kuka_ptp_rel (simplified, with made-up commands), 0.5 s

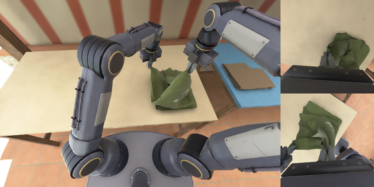R joints -44 6 -34 95 -17 81 -116, 400 -225 349, 4 1 -100, -79 -62 -3, 6. L joints -41 54 -18 62 -6 71 -127, 549 -53 227, 9 1 -100, 37 -93 3, 4. Torso joints 534. Base. Camera 41 -1 732, 52 0 -86, 1 -100 0

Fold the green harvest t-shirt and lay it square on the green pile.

R: PTP_REL {A1 -0.94, A2 -2.39, A3 0.15, A4 -4.15, A5 -1.53, A6 4.99, A7 5.60}
R: GRIP(7.1)
L: PTP_REL {A1 -4.46, A2 -12.92, A3 -4.27, A4 9.62, A5 -0.07, A6 3.10, A7 9.42}
L: GRIP(5.5)
